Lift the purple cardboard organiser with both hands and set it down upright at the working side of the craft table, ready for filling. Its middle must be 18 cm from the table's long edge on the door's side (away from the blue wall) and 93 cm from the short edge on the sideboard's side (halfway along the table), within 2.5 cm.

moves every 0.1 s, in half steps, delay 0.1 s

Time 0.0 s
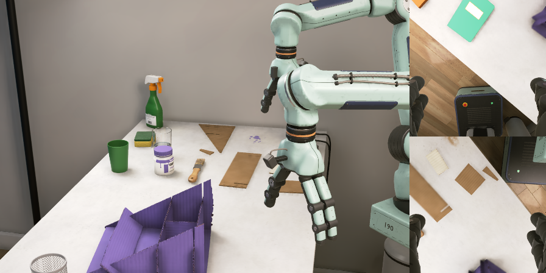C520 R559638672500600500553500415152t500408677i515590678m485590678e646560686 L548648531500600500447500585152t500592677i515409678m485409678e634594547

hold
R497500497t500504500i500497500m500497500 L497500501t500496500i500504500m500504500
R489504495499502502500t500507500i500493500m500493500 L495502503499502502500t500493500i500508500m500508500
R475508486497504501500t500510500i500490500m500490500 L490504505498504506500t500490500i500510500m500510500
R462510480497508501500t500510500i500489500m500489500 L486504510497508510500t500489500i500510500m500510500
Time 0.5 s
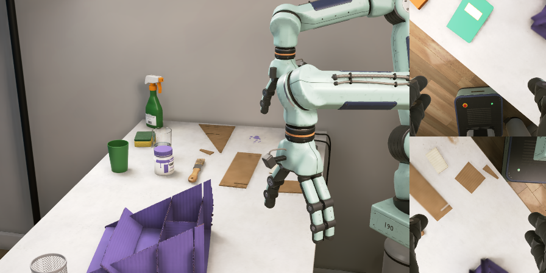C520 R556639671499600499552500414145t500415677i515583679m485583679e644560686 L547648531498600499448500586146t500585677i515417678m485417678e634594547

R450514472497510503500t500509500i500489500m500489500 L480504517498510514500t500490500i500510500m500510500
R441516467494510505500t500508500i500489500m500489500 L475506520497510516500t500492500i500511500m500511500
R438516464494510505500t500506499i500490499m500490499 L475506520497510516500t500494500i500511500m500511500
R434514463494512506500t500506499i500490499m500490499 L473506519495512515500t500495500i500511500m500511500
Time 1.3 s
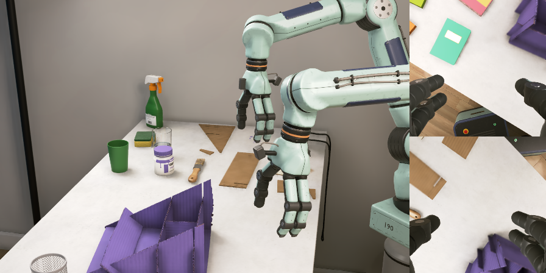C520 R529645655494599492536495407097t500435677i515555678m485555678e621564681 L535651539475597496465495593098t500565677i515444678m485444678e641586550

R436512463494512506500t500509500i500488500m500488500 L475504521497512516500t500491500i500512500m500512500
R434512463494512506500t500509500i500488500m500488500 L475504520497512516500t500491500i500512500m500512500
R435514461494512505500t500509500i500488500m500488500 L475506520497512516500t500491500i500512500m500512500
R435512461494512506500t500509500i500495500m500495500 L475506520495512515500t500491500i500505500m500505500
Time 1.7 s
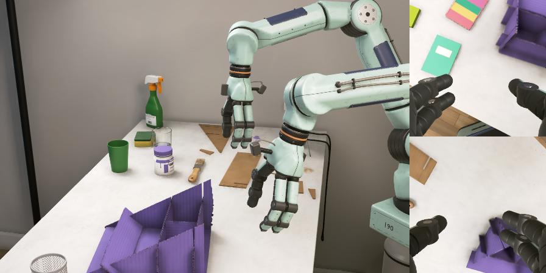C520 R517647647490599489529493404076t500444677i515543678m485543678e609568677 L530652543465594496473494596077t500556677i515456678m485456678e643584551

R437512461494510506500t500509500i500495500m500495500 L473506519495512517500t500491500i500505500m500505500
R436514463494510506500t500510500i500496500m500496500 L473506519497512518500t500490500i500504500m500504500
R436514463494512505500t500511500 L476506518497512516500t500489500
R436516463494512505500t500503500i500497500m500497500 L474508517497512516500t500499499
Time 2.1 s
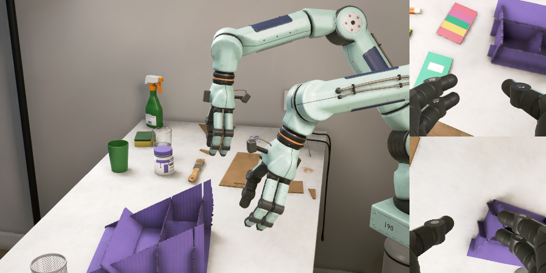C520 R501651638486598486520489403057t500457677i515537678m485537678e598574673 L524653548453588497483494598059t500543677i515462678m485462678e644582551

R436516463496512507500t500512498i500489498m500489498 L474508517497512516500t500491498i500508498m500508498
R436516463496512507500t500502500i500499500m500499500 L474508517497512516500t500497500i500501500m500501500
R436518463494512506500t500504500i500498500m500498500 L474508517497512516500t500495499i500503499m500503499
R435522465494512506500t500499501i500505501m500505501 L474512517497512518500t500499501i500497501m500497501
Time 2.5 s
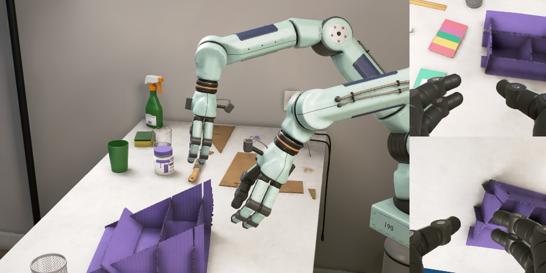C520 R487655630481597484512486402049t500462676i515534678m485534678e587581667 L517655551443582500493495600051t500539676i515465678m485465678e644582550

R437524466494512506500 L474514515495512517500
R439526466494512505500 L475514513495512515500
R442530470494512505500 L474516511498510514500i500499500m500499500
R448534473494510505500 L474516509498510514500
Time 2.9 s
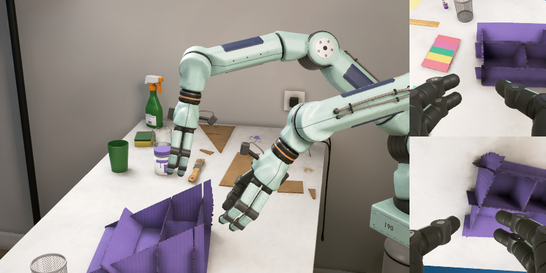C520 R476660624478596482504483402052t500462677i515536678m485536678e577590661 L512658554436577502500498600053t500539677i515463678m485463678e643583549

R458532481496508505500 L481514507498510514500
R470530489496508505500 L486512504498508512500
R481526492496506505500 L491510501
R490518497 L496508501499504504500
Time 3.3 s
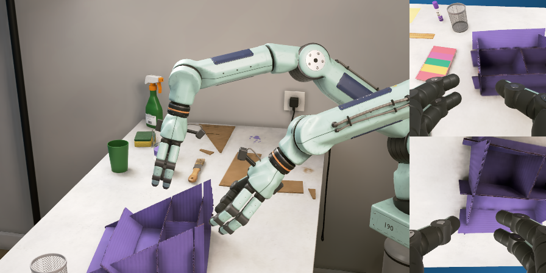C520 R469666621474595481499480402052t500462677i515536678m485536678e573595658 L509660555430572504506499600053t500538677i515463678m485463678e642585548

R496510499 L497502501
hold
hold
L500500500
Ri500499500m500499500 Lt500499500i500501500m500501500
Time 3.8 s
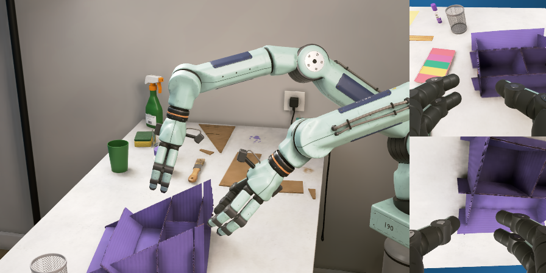C520 R469668621473594481499480402052t500462677i515536678m485536678e572596658 L508661555430571505507500600053t500538677i515463678m485463678e642585547

R499504502500502500500t500504500i500496500m500496500 L498504499t500495500i500504500m500504500
R499514502t500505500i500495500m500495500 L494508500t500494500i500505500m500505500
R495532503t500505500i500495500m500495500 L484516503t500494500i500505500m500505500
R491548503t500505500i500495500m500495500 L475526505t500494500i500505500m500505500
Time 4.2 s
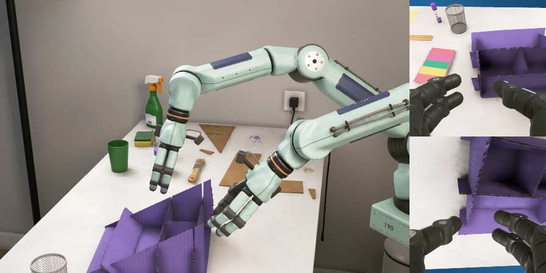C520 R468671621473594481498480402043t500466677i515532678m485532678e572596658 L507662555430571505507500600043t500533677i515468678m485468678e640587547

R486560506t500505500i500495500m500495500 L469532505t500494500i500505500m500505500
R486564506500502500500t500505500i500495500m500495500 L468534503t500494500i500505500m500505500
R487562502t500505500i500495500m500495500 L468532503t500494500i500505500m500505500
R485558502t500505500i500495500m500495500 L468532503t500494500i500505500m500505500
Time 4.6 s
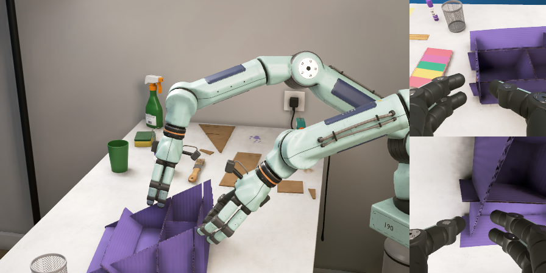C520 R465684622473595481498480402032t500472677i515527678m485527678e568602658 L500669556430571505507500600031t500526677i515473678m485473678e634594548

R487550502t500505500i500495500m500495500 L472526502t500494500i500505500m500505500
R489540503t500505500i500495500m500495500 L479520502t500494500i500505500m500505500
R494526500t500505500i500495500m500495500 L487514502t500494500i500505500m500505500
R496516499t500505500i500495500m500495500 L491508501t500494500i500505500m500505500
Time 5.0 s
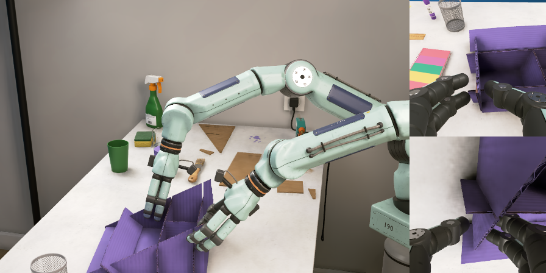C520 R463693622473595481498480402020t500478677i515521678m485521678e565607658 L495674556430571505507500600018t500519677i515479678m485479678e629600549

R498508499t500505500i500495500m500495500 L496504501t500494500i500505500m500505500
Rt500505500i500495500m500495500 Lt500494500i500505500m500505500
Rt500505500i500495500m500495500 Lt500494500i500505500m500505500
Rt500505500i500495500m500495500 Lt500499500i500505500m500505500
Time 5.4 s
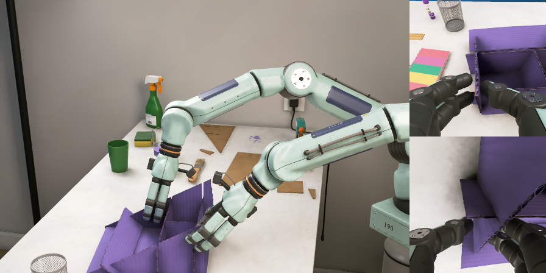C520 R462694622473595481498480402009t500484677i515515678m485515678e565608658 L495675556430571505507500600006t500512677i515484678m485484678e629601549

Rt500505500i500495500m500495500 Li500505500m500505500
Rt500505500i500495500m500499500 Li500505500m500505500
Rt500505500i500500499m500501500 Li500506500m500506500
Rt500502499i500498499m500497499 Lt500497499i500501500m500501500
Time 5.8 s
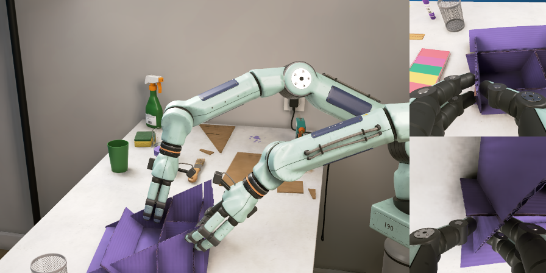C520 R462694622473595481498480402002t500488677i515513678m485514678e565608658 L495675556430571505507500600002t500514677i515489679m485489679e629601549

Rt500506497i500495498m500494498 L500500500t500493497i500503498m500503498
Rt500509495i500490496m500490496 Lt500488495i500505497m500505497
Lt500487494i500508496m500508496
Rt500510496
Rm500492497
hold
Lt500489496
hold
hold
L501498498
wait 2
L503498499
R500494500 L503492499
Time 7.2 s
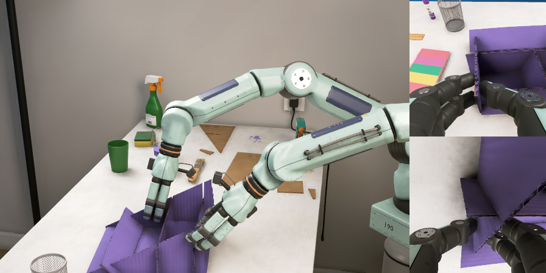C520 R462694622473595481498480402000t500489676i515511678m485512678e565608658 L494675556430571505507500600000t500511677i515489678m485489678e629601549

R502484501 L502484501
R505470504 L506470500
R511458504 L514458502
R527450506 L528448504
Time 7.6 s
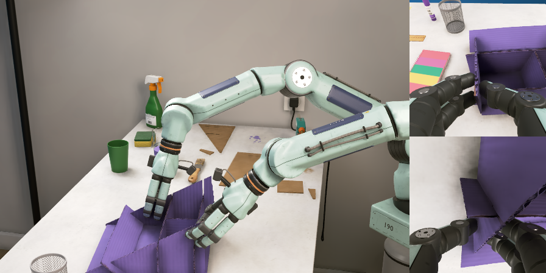C520 R463690622473595481498480402000t500490676i515512678m485512678e566605658 L495671556430571505507500600000t500512677i515489678m485489678e631598549

R545444510 L546444508
R564448516 L565448512
R578456518 L579458516
R588470521 L586470518500500500500
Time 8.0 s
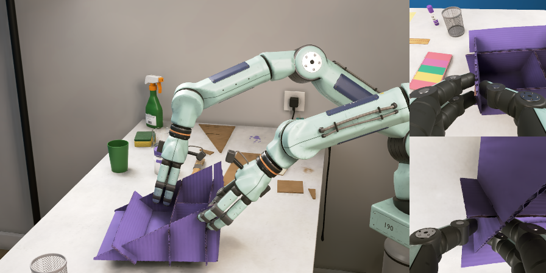C520 R473679624473594481498480402000t500490676i515512678m485512678e577591664 L506660559429571505507500600000t500512677i515489678m485490678e642584550

R592478522 L591478518
R594486521 L593486518
R594492521 L591492518
R593500523 L591498518
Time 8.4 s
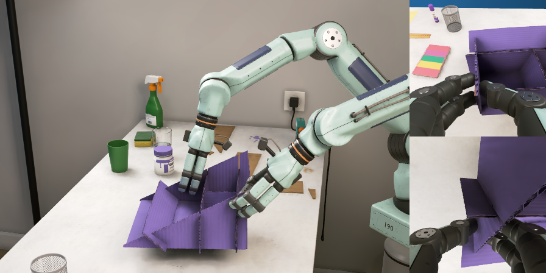C520 R492675629472594481498480402000t500490676i515511678m485512678e592578671 L525656563429570505507500600000t500512677i515489678m485490678e658572553

R593504523 L593504518
R593510523 L593510518
R592514522 L591514518
R584522520 L583520517
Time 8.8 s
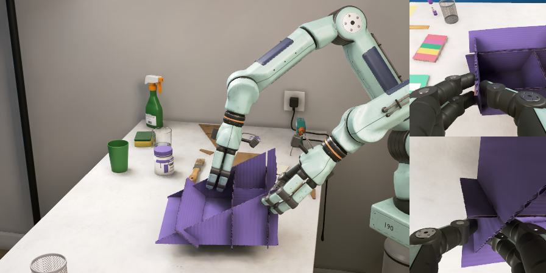C520 R512676633472594481498480402000t500490676i515512678m485512678e606570677 L544657567429570505507500600000t500512677i515489678m485490678e672564557

R574528517 L573526514
R557532513 L553530510
R541532511 L536530507
R523526507 L520526504
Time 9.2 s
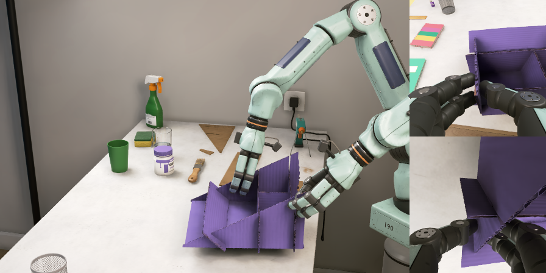C520 R525682636473594481498480402000t500490676i515512678m485512678e612567679 L558663570429570505507500600000t500512677i515489678m485490678e679561561

R510520503 L510518501
R502510501 L503508499
hold
hold
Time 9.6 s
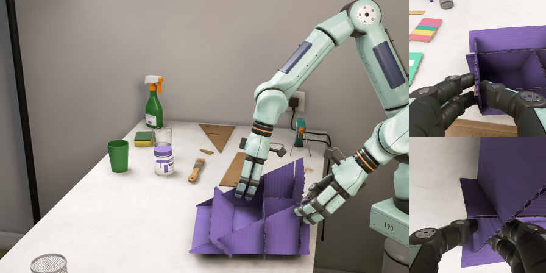C520 R527685637473594481498480402000t500490676i515512678m485512678e612567679 L560666571429571505507500600000t500512677i515489678m485490678e678561562

hold
R500508500 L500504500
R500514500 L500512500
R502522501 L499520497
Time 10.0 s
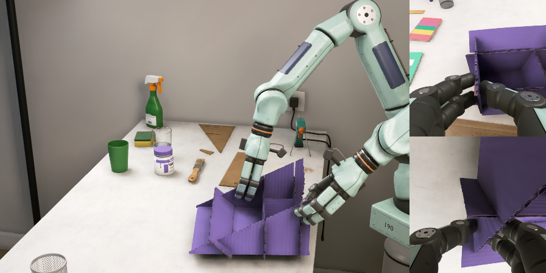C520 R527687637473595481498480402000t500490676i515512678m485512678e611567679 L560667571429571505507500600000t500512677i515489678m485490678e677562563

R502524501 L501524498
R499526502 L501526498
R499524502 L500522500
R499520502 L500518500
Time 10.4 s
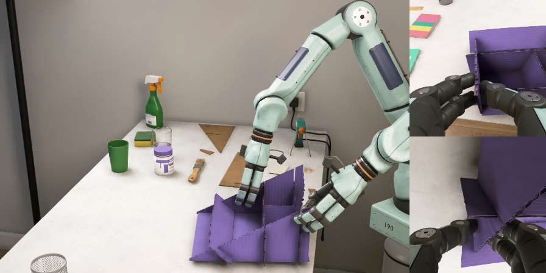C520 R527692637473595481498480402000t500490676i515512678m485512678e608569678 L560673571429571505507500600000t500512677i515489678m485490678e674563564

R499514502 L501514498
R500510500 L501510498
L501506498
R501502503
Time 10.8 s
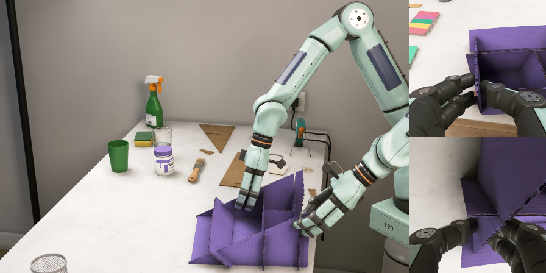C520 R527694637473594481498480402000t500490676i515512678m485512678e606569678 L560675571429570505507500600000t500512677i515489678m485490678e672564565

R501502503
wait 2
Rt500505498i500495499m500495499 L500502500t500494498i500504499m500504499
R500504500t500501500i500499500m500499500 L500504500t500501500i500501500m500501500
Rt500499500i500501500m500501500 Li500499500m500499500
R500502500 Lt500501500
R502496501t500499499i500501499m500501499 L504498499i500499500m500499500
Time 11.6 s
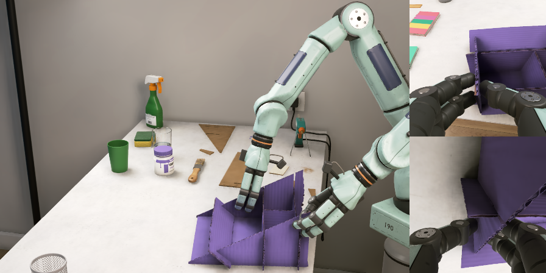C520 R527694637473594481498480402002t500489677i515513678m485514679e606570678 L560675571429570505507500600003t500514677i515489678m485489678e672564565

R504486499t500498500 L509490499t500501500i500498500m500498500
R509470499t500494500i500505500m500505500 L515480498t500505499i500495500m500495500
R511456497t500489500i500509500m500508500 L523472499t500510499i500492500m500492500
R513440498t500488500i500511500m500511500 L532464499t500511499i500489500m500489500
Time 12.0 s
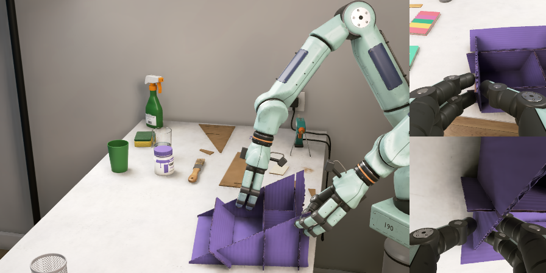C520 R529690637473594481497480402008t500485676i515516678m485516678e611568679 L562673570429571505507500600008t500516677i515486678m485486678e677562564

R517428499t500488500i500512500m500511500 L536456499t500511500i500488500m500488500
R520418498t500489500i500512500m500512500 L541448496t500510500i500488500m500488500
R520412498t500488500i500512500m500512500 L543442497t500510500i500488500m500488500
R518410497t500488500i500512500m500512500 L541440496t500511500i500488500m500488500
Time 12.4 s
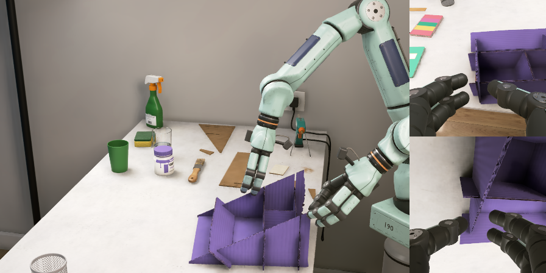C520 R533672637473594481498480402040t500469676i515531678m485531678e623563681 L571661570429570505507500600038t500531677i515471678m485471678e690558561

R518414497t500488500i500512500m500512500 L537442497t500512500i500488500m500488500
R515426498t500488500i500512500m500512500 L530450497t500512500i500488500m500488500e555492477
R511442499t500488500i500512500m500512500 L523460499t500512500i500488500m500488500
R505460497t500488500i500512500m500512500 L513472498t500512500i500487500m500487500
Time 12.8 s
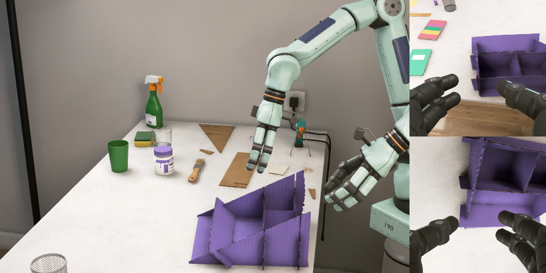C520 R536657636473594481498480402064t500456676i515543678m485543678e632561683 L578651569429570505507500600062t500543677i515459678m485459678e703556557

R504476499t500491500 L506482500t500510500i500490500m500490500
Lt500506500
R500498500 L502498501
hold
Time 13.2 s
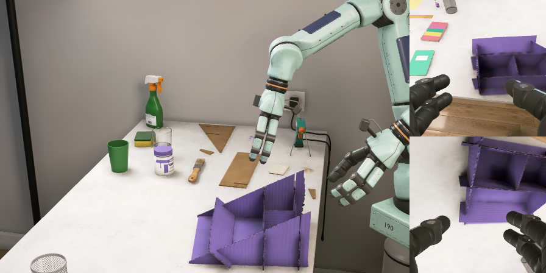C520 R537653636473594481498480402084t500446676i515553678m485553678e633561683 L579648569429571505507500600084t500554677i515448678m485448678e705556556

hold
hold
hold
hold
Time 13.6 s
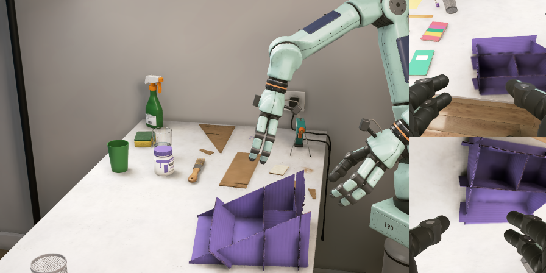C520 R536653636473594481498480402084t500446676i515553678m485553678e633561683 L579648569429571505507500600084t500554677i515447678m485447678e705556556

hold
hold
hold
hold
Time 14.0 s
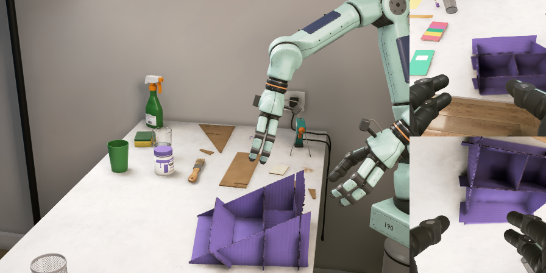C520 R536653636473594481498480402084t500446676i515553678m485553678e633561683 L579648569429571505507500600084t500554677i515447678m485447678e705556556

done
